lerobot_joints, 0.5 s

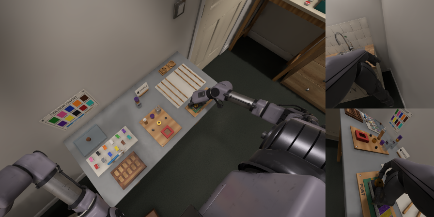R joints -25 45 95 77 -44 -60, 302 -438 31, 0 0 -100, 71 70 0, 12, tips 15 27 108, 22 64 109, 5 43 74, -11 40 65, -27 37 59. L joints 20 -1 105 -47 -100 85, 509 394 335, 40 14 -91, 12 -99 -10, 96, tips 15 12 123, 26 -105 124, 5 -106 125, -16 -106 122, -40 -102 103. Torso joints 730. Base. Camera 200 -39 887, 26 -26 -93, -71 -71 0
{"right_j1.pos": -25.0, "right_j2.pos": 45.3, "right_j3.pos": 95.5, "right_j4.pos": 77.5, "right_j5.pos": -44.3, "right_j6.pos": -60.0, "right_grip.pos": 12, "right_thumb_x.pos": 15.2, "right_thumb_y.pos": 26.9, "right_thumb_z.pos": 108.4, "right_index_x.pos": 22.5, "right_index_y.pos": 64.4, "right_index_z.pos": 109.4, "right_middle_x.pos": 5.0, "right_middle_y.pos": 43.2, "right_middle_z.pos": 73.8, "right_ring_x.pos": -11.3, "right_ring_y.pos": 40.5, "right_ring_z.pos": 65.5, "right_little_x.pos": -27.0, "right_little_y.pos": 37.4, "right_little_z.pos": 59.4, "left_j1.pos": 19.8, "left_j2.pos": -0.8, "left_j3.pos": 104.7, "left_j4.pos": -46.6, "left_j5.pos": -100.1, "left_j6.pos": 85.5, "left_grip.pos": 100, "left_thumb_x.pos": 15.0, "left_thumb_y.pos": 12.0, "left_thumb_z.pos": 123.1, "left_index_x.pos": 25.9, "left_index_y.pos": -105.4, "left_index_z.pos": 124.4, "left_middle_x.pos": 5.0, "left_middle_y.pos": -106.2, "left_middle_z.pos": 125.3, "left_ring_x.pos": -16.1, "left_ring_y.pos": -106.4, "left_ring_z.pos": 121.7, "left_little_x.pos": -39.7, "left_little_y.pos": -102.0, "left_little_z.pos": 103.2, "t1.pos": 729.7, "forward.pos": 0.0, "left.pos": 0.0, "turn_left.pos": 0.0}

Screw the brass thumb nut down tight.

{"right_j1.pos": -28.7, "right_j2.pos": 43.6, "right_j3.pos": 98.6, "right_j4.pos": 66.6, "right_j5.pos": -36.3, "right_j6.pos": -42.4, "right_grip.pos": 0, "right_thumb_x.pos": 16.1, "right_thumb_y.pos": 35.6, "right_thumb_z.pos": 105.4, "right_index_x.pos": 21.5, "right_index_y.pos": 53.5, "right_index_z.pos": 105.5, "right_middle_x.pos": 5.0, "right_middle_y.pos": 43.2, "right_middle_z.pos": 70.8, "right_ring_x.pos": -11.4, "right_ring_y.pos": 40.5, "right_ring_z.pos": 62.5, "right_little_x.pos": -27.0, "right_little_y.pos": 37.5, "right_little_z.pos": 56.4, "left_j1.pos": 19.8, "left_j2.pos": -0.8, "left_j3.pos": 104.7, "left_j4.pos": -46.6, "left_j5.pos": -100.1, "left_j6.pos": 85.5, "left_grip.pos": 100, "left_thumb_x.pos": 15.0, "left_thumb_y.pos": 11.9, "left_thumb_z.pos": 123.1, "left_index_x.pos": 25.9, "left_index_y.pos": -105.4, "left_index_z.pos": 124.4, "left_middle_x.pos": 5.0, "left_middle_y.pos": -106.2, "left_middle_z.pos": 125.3, "left_ring_x.pos": -16.1, "left_ring_y.pos": -106.4, "left_ring_z.pos": 121.6, "left_little_x.pos": -39.7, "left_little_y.pos": -102.0, "left_little_z.pos": 103.2, "t1.pos": 729.6, "forward.pos": 0.1, "left.pos": -0.1, "turn_left.pos": 0.0}
